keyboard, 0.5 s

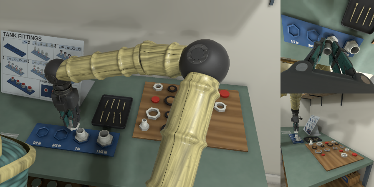R -272 755 685, 1 100 0, 98 -1 -18, 23. Base. Camera 869, -1 67 74, 100 1 0

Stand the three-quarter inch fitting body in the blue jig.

> a56 f38 w2 q1 x4
